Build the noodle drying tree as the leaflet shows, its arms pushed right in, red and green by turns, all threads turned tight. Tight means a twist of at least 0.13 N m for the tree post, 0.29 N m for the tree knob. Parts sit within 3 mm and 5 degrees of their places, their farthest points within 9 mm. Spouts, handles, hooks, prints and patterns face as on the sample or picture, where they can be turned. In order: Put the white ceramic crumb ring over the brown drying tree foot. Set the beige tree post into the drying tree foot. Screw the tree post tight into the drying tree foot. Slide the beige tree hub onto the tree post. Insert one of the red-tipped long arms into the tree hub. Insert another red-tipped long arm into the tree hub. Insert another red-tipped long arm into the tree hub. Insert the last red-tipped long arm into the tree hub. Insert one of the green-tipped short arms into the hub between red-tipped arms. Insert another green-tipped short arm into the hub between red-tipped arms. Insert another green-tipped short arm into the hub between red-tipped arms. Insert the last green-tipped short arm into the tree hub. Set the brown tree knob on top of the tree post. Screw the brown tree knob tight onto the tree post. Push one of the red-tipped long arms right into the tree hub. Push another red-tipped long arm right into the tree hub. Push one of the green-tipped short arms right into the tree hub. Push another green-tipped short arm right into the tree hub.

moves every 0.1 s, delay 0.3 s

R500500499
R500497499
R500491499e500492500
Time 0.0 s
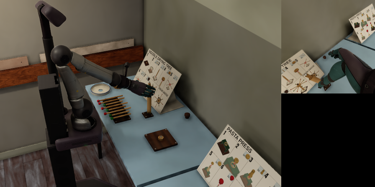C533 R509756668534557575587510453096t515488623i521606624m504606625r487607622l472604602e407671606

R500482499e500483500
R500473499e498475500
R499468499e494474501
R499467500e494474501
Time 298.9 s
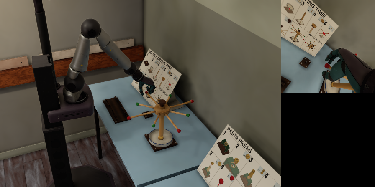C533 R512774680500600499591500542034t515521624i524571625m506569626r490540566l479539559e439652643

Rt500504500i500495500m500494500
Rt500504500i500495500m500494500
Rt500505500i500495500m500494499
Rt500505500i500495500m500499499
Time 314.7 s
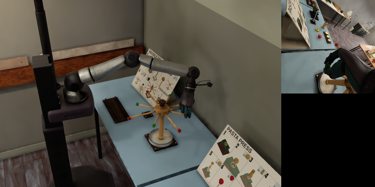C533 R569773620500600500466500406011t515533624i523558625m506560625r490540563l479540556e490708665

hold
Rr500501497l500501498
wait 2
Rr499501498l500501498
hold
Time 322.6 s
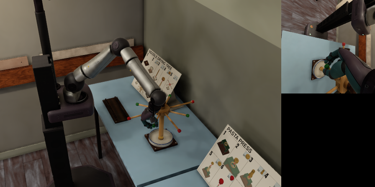C533 R519773597541588522411534531016t515529625i524560625m506561626r490540566l478539559e476678643

Rt500506499i499498499m500498499
Rt501513497i498496498m500494498r500500498l501500498
Rt501515496i498495497r500500497
Ri498493497m499494497l501500497
Rt501515495i498492497m499492497r500500497
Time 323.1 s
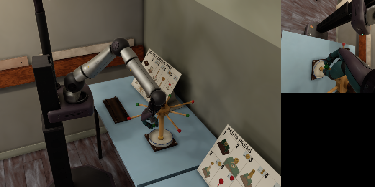C533 R519773597541588522411534531013t515530624i524556625m507560625r490540565l479539559e476678643

Rt502518494i498491497m499491496r500500497l501500498
Rl500500498
Ri498490496m500491496r500500497l500500498
Rl500500498
hold
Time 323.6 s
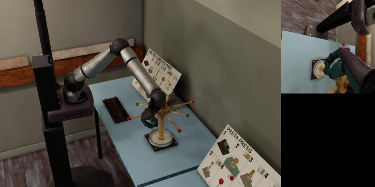C533 R519773597541588522411534531011t515532624i523556625m506559625r490540562l479539556e476678643

Rr500501497l500501498
hold
hold
R498500505
R496500508i499491497m499490496r500501499l500501499
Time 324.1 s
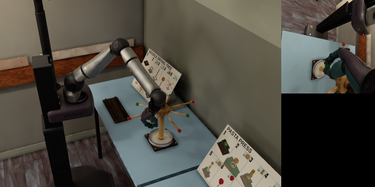C533 R519773597541588522411534531011t515532624i523556625m507559625r490541557l479540552e476678643

R495500506
R495500502t501519493r499502499l500501499
R497500500t500522492i497489496m499489495
Rt501524491i497488495m499488494
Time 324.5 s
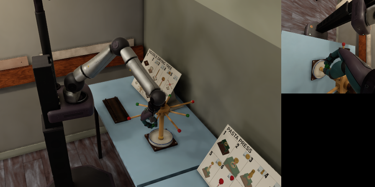C533 R518773598541588521411534531010t516532624i524556625m506559625r490542556l478541551e475677644

Rt501522492i497490496
Rt501518493i498492496m500490495
Rt500517494i498493497
Rt500518494i498492497
Rt500509498i499496499m500495498
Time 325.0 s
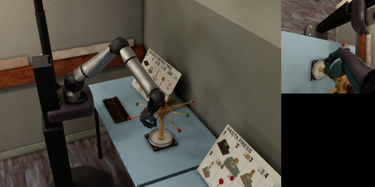C533 R517773598541588522411534531009t516533624i524555625m505559625r490543556l478542551e475677644

Rt500501500i499500500m499500500
Rt500498500i500502500m500502500
Rt500496500i500504500m500504500
Rt500490500i501514500m500510500r500499502l500499501
Rt500478500i500526500m500524500r501497503l501497503
